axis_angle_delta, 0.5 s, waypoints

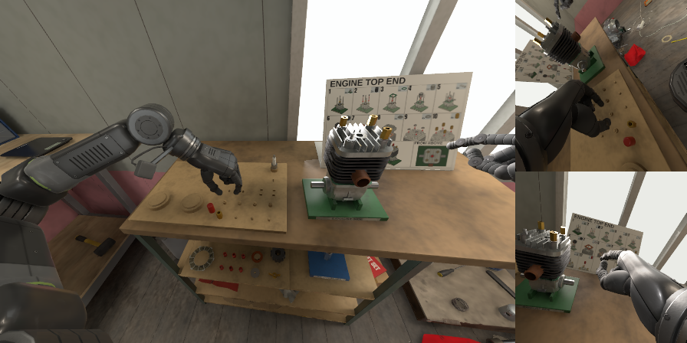R 528 -191 179, 29 49 -82, 92 9 38, 0, tips 33 78 94, 29 110 121, 5 40 64, -10 38 59, -22 37 55. L 408 262 94, 9 3 -100, -39 92 -1, 16, tips 15 -25 124, 15 -68 125, 7 -43 74, -10 -40 66, -21 -40 59. Base. Head 25 30. Camera 166 39 411, 68 36 -64, 41 -91 -8

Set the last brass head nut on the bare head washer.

right position: 0.0 0.0 0.0; thumb: 0.0 0.1 0.0; index: 0.0 0.0 0.0; middle: 0.0 0.0 0.0; ring: 0.0 -0.1 0.0; little: 0.0 0.0 0.0
left position: -2.1 2.6 -2.7; rotation: 0.06 -0.05 -1.00 6.8; gripper: 1.6; thumb: 0.0 0.0 0.0; index: 0.0 0.0 0.0; middle: 0.0 0.0 0.0; ring: 0.0 0.0 0.0; little: 0.0 0.0 0.0
base: 0.0 0.0 0.0
head: -0.1 0.0
